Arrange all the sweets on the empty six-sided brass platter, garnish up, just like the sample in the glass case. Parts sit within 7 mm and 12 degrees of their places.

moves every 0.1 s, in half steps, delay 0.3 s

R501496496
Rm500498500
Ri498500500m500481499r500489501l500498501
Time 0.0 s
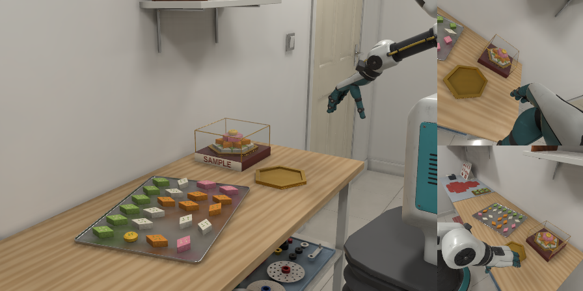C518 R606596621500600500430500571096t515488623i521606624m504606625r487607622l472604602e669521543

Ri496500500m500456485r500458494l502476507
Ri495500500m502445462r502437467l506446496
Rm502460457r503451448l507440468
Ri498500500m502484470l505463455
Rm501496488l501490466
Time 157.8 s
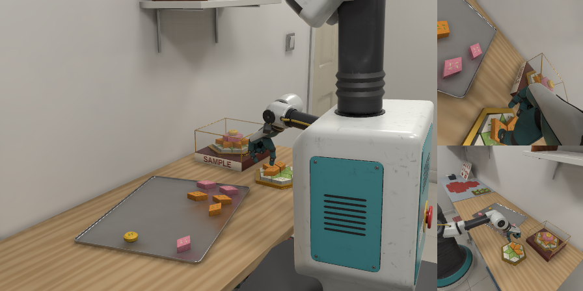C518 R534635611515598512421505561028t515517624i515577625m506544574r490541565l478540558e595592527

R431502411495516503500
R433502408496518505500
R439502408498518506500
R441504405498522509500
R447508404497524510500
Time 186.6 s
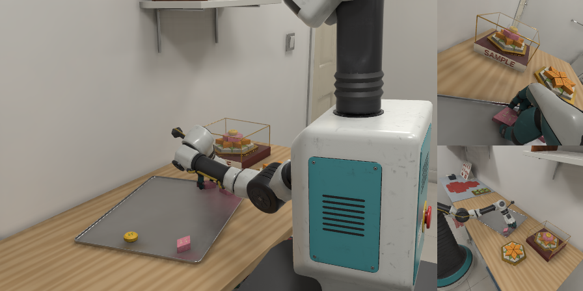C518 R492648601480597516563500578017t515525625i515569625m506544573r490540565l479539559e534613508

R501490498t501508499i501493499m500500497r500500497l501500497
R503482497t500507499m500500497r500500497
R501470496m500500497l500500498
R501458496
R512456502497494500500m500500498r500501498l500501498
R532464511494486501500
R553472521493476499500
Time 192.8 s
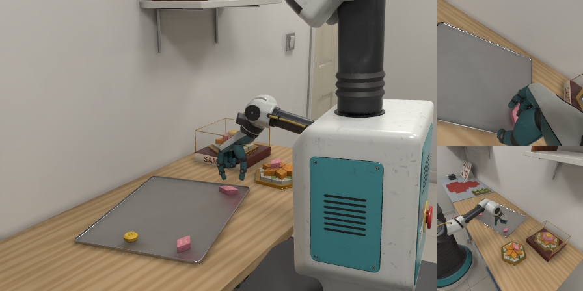C518 R507632569506597475412517544029t516517625i515577626m506543574r490540566l478539560e592596526

R444504404504470501500
R447504404506470502500
R448504403507472504500
R450506401508472506500
R454506399511474509500
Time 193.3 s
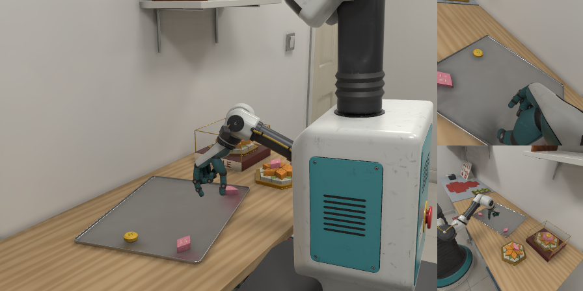C518 R494634547511598481403515521029t516517625i515577626m506543574r490540566l478539560e578614518

R461508397512474510500
R468512401512476510500
R473514407511480512500
R483514421509486510500
R493512440508490509500
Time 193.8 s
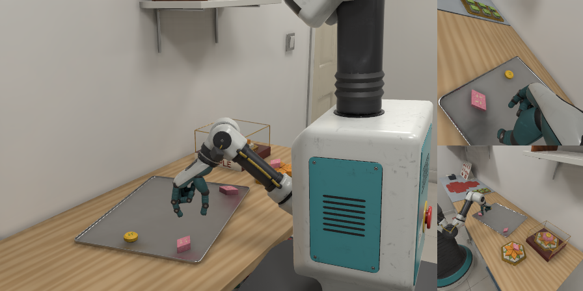C518 R482637521506600494400506498029t516517625i515577626m506543574r490540566l478539560e561632497

R498510459505494507500
hold
R499498494
hold
hold
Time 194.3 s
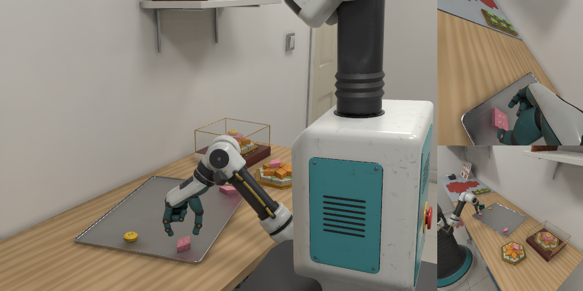C518 R480640508499600500400499491029t516517625i515577626m506543574r490540566l478539560e556640479

hold
hold
R498498499
R498500499
hold
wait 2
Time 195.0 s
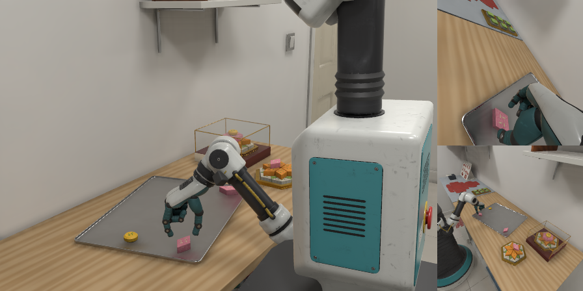C518 R479640508499600500400499490029t516517625i515577626m506543574r490540566l478539560e556640479

R503514497
R504530498501500498500
R504532498
R501524498t500506500i500495500
R500514497
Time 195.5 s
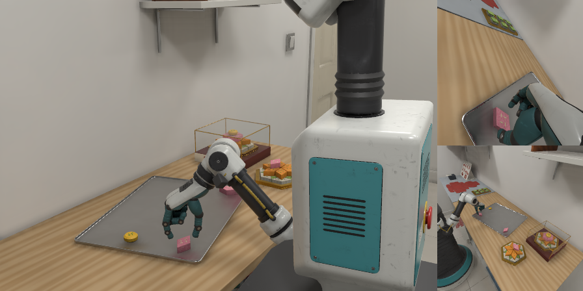C518 R480644508500600500400500490029t516517625i515577626m506543574r490540566l478539560e558641477

Rt500506500i500494500
R500498497t499505500i499494500
Rt499505500i499494500
Rt500506500i500493500
Rt500504499i501495499
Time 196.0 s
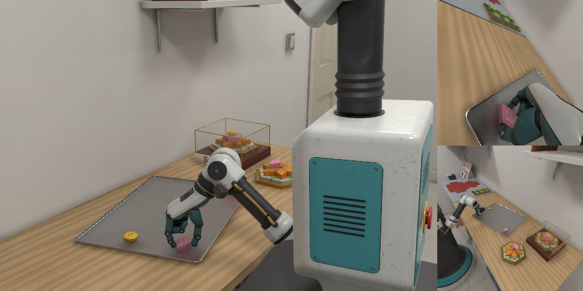C518 R480648508500600500400500490018t515524625i515570626m506543574r490540566l478539560e559641476

Rt500506498i501493498m500500497r500500497l501501498
R500490497
R500478497t501507498m500500497r500500497l501500497
R500464497m500500497r500500497l500500498
R502456501500502500500
R507458516500510500500m500500497r500501498l500501498
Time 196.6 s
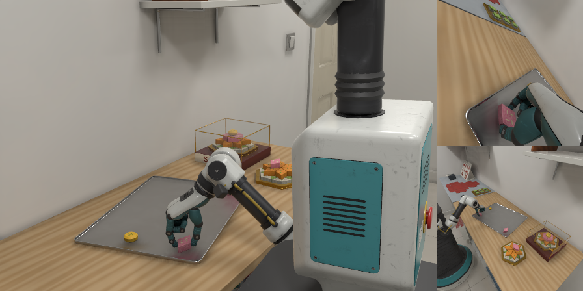C518 R480647508500600500400500490017t515524625i515568626m506544572r490540563l479540558e558641476

R516468534500522500500
R524474549500530500500
R530478558500536500500t500506499m500501498r500501499l500500499
R531480562500538500500
R531482562500538500500
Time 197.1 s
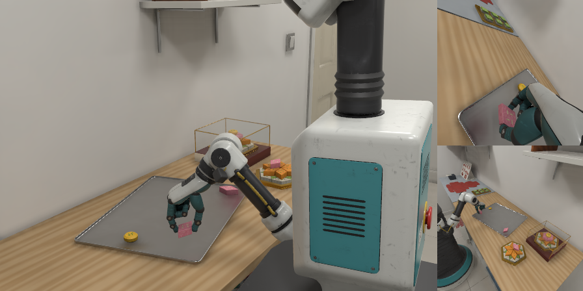C518 R482638513500600500400500501017t515525624i515568626m507544568r490541560l479540555e562638486

R532482565502538501500
R533484564502538501500
R534486565500540500500
R536486566500540500500
R538488568500538500500
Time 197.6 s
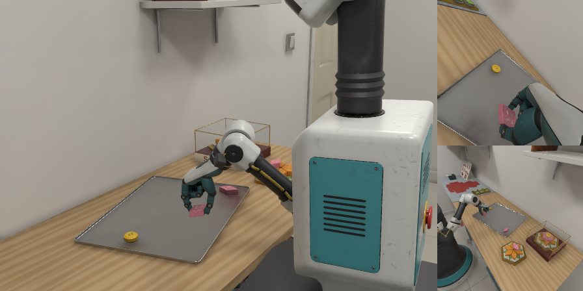C518 R490634531500600500406500535017t515524624i515568626m507545566r490542559l478540554e577629502

R538488568501538498500
R539488566503538500500
R539490566502538501500
R542490569500538500500
R543490570500540500500
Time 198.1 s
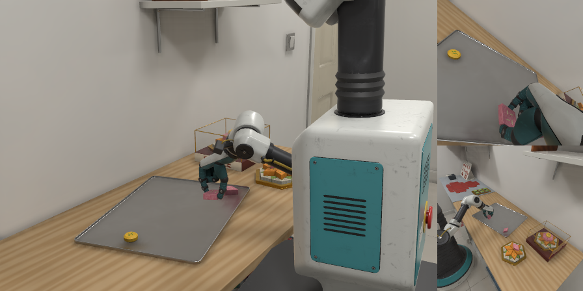C518 R500631549500600500425500566017t515524624i515568626m507545566r490542559l478540554e591614515

R543490567501540498500
R546492567501538498500
R547492568501538498500
R549492566502538501500
R549494566502538501500
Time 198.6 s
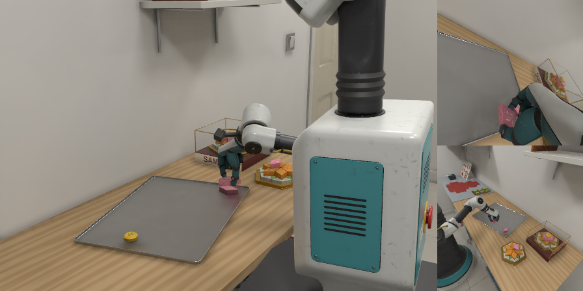C518 R512630568500600500453500588017t515524624i515568626m507545566r490542559l478540554e600596523

R552494566501538498500
R553494565500538500500
R556496564500538500500
R556496564501538498500
R557498563501540498500
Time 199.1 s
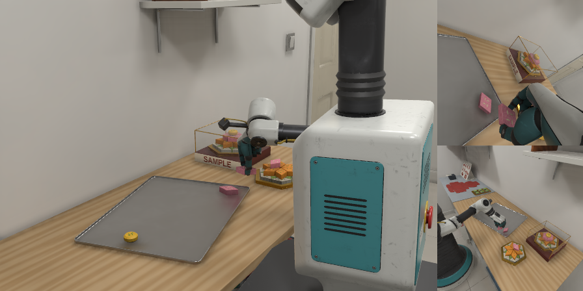C518 R525629587500600500486500599017t515524624i515568626m507545566r490542559l478540554e602588525

R560498563501540498500
R561500561501538498500
R564502558503538500500
R563502555503538500500
R559502551501536498500
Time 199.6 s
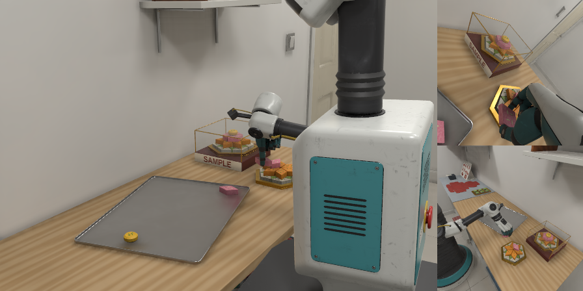C518 R542629606500600500526500597017t515524624i515568626m507545566r490542559l478540554e593597525

R552506543501530498500
R543508533501524498500
R532508521501518498500
R516504508501510498500
R506500499
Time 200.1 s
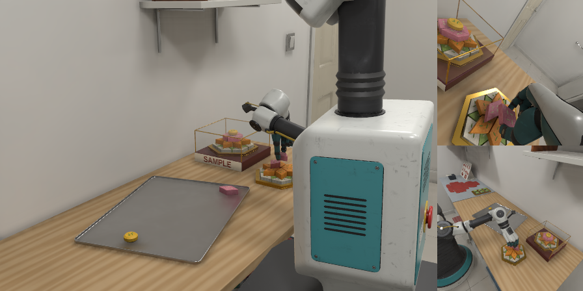C518 R556631619499600500551500586017t515524624i515568626m507545566r490542559l478540554e581599527

hold
hold
hold
hold
R503494497
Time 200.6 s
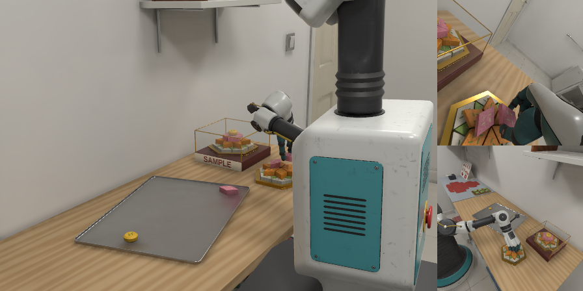C518 R559632622500600501557499582017t515524624i515568626m507545566r490542559l478540554e578600527

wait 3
R497508497
R496520499500500497500
R496526499
R497522497
R500512497
R500504497t500504499i501495499
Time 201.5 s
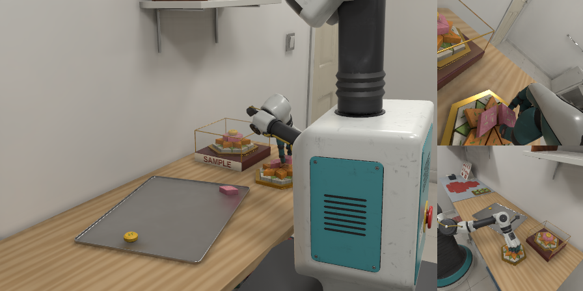C518 R558637622501600500557499582017t515524624i515568626m507545566r490542559l478540554e575601526

Rt500501500i500498500
Rt500499500i500501500
Rt500497500i500503500
Rt500496500i500505500
hold
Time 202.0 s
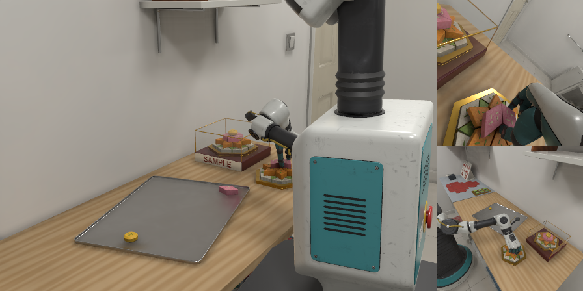C518 R558639622501600500557499582019t515523624i515569626m507545566r490542559l478540554e574602526

Rm500499503r500500502l500500502
R503492497m500499505r500499505
R501484496m500500506
R501474496m500500505r500499503l500500502
R501464496m500500502r500500502
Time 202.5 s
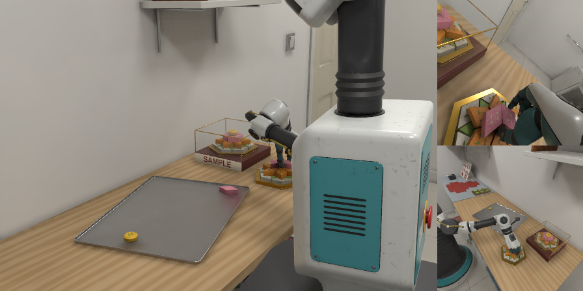C518 R558639622501600500557499582024t515520624i515574626m507544569r490541562l478540556e574602526

R498458493500502500500t500497500i500503500m500500502r500500502
R474466478500506500500l501500501
R447480461500508500500t500498500
R424496445499512502500l500500501
R413500436499516502500l500499501
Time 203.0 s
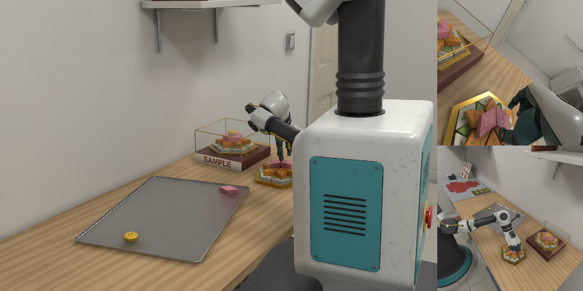C518 R556631621501600501558499581028t515518624i515576626m507544574r490541566l478540558e574600527

R406506432500518500500
R404510434500516500500
R406512435499516502500l500500501
R410514436499516502500
R418516439500516500500
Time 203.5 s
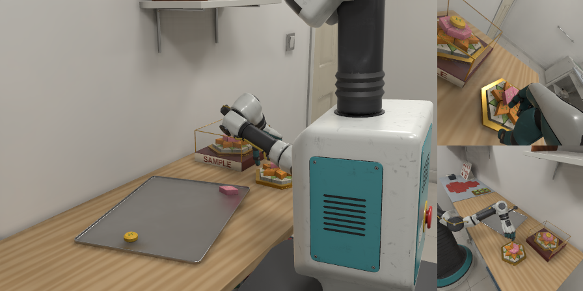C518 R533632605501600500569499573029t515517624i515577626m507544574r490541566l478539559e557608521

R427518447500514500500
R444518458500510500500
R459514468499506502500
R478508482499504502500
hold
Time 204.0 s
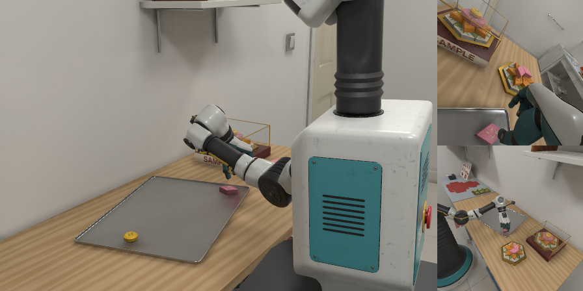C518 R511638590500600500578499563029t515517624i515577626m507544574r490541566l478539560e539612512

hold
hold
hold
R501512496
R500530497503500500500
R500534497
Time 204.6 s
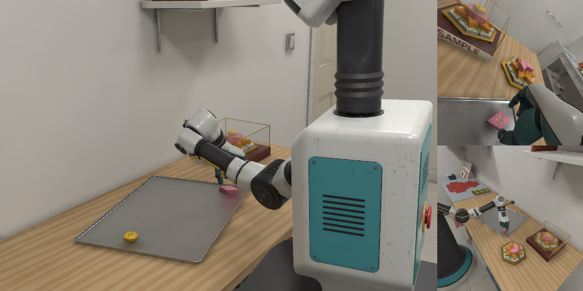C518 R509639589500600500579500562029t515517624i515577626m507544574r490541566l478539560e537612511

R500524497t500505500i500493500
R503512497
Rt500505500i500493500
Rt500504500i500493500
R500496497t500504500i500493500
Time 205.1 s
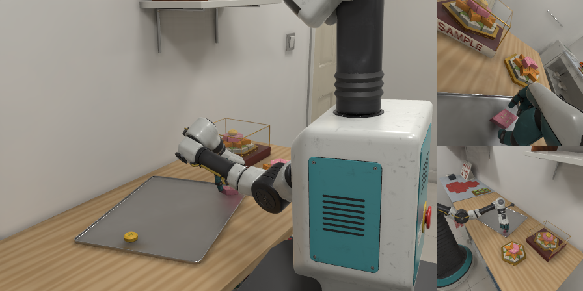C518 R509646589500600501579500562023t515520624i515572626m507544574r490541566l478539560e537614509

Rt500501500i500497499
Rt500504499i501494498m500500499r500500499l501500499
Rt500506499i501493498m500500497r500500497l501500497
R501488498t501507499
R503476497m500500497r500500497l500500497
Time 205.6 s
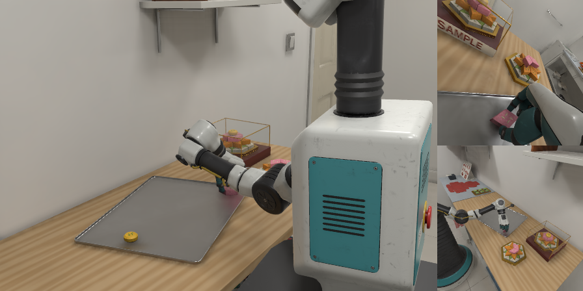C518 R509646589500600501579500562018t515522625i515567626m507544574r490541566l478539560e537614509

R503462497m500500497r500500497l500500498
R504454498m500500497r500500497l500501498
R521454509503496497500
R543460520504492495500m500500497r500501498l500501498
R564466532506488492500
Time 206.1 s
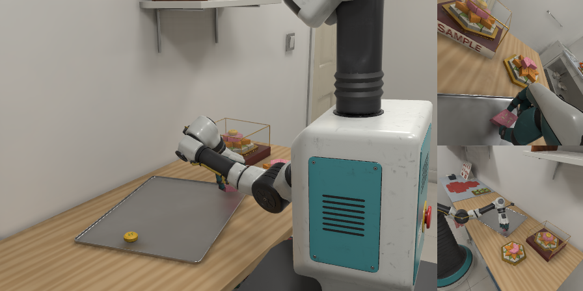C518 R510640589500600501579500562018t515523625i515566625m507544569r490540561l479540555e537612510

R577468538508484491500
R582470542510482491500
R583474541510482491500
R583478541510484491500
R582482542512484492500
